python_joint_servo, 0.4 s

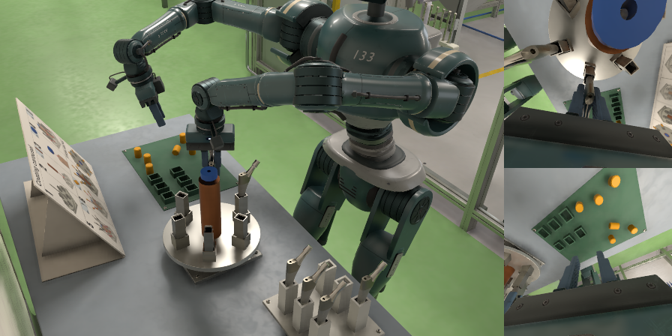R joints 98 74 -105 95 -76 94 -133, 387 -404 183, -26 14 -96, -45 -89 -1, 32. L joints 105 -11 -114 78 -68 67 -44, 399 -127 167, 0 -1 -100, 81 -59 0, 16. Torso joints 457. Base. Camera 945 751 895, -50 -65 -57, -80 60 1
right.servo_j([1.712, 1.284, -1.838, 1.658, -1.319, 1.633, -2.318])
right.gripper.move(0.032)
left.servo_j([1.838, -0.200, -1.994, 1.363, -1.182, 1.172, -0.774])
left.gripper.move(0.016)
torso.move(0.457)
base.move(0.000, 0.000, 0.000)

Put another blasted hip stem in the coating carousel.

right.servo_j([1.712, 1.283, -1.838, 1.657, -1.319, 1.633, -2.318])
left.servo_j([1.834, -0.200, -1.999, 1.367, -1.188, 1.164, -0.769])
left.gripper.move(0.031)
